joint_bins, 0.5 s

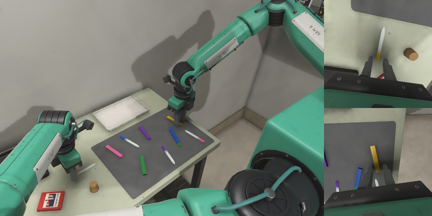R joints 111 11 -128 100 -72 55 64, 536 -19 25, -1 -1 -100, 22 -98 0, 27. L joints 95 69 -108 105 -92 77 -49, 536 421 23, -1 1 -100, -100 -7 1, 27. Torso joints 555. Camera 16 495 684, 60 -48 -64, -60 -80 5

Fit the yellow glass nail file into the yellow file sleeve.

128 128 127 130 126 125 131 62 127 128 128 127 127 127 128 63 128
